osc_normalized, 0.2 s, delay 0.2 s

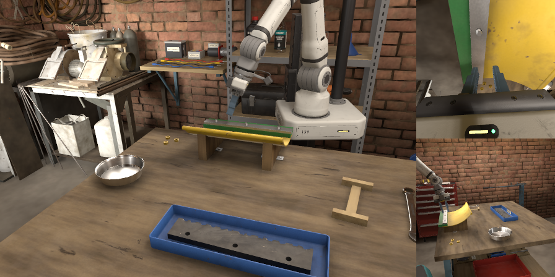R 355 -354 136, 8 -34 -94, 98 -16 14, 27. Base. Camera 1416 -352 529, -90 -7 -43, -6 100 -4

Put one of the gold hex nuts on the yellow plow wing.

[-0.054, -0.242, 0.011, -0.086, 0.022, 0.193, 0.51, 0.000, 0.000, 0.000]
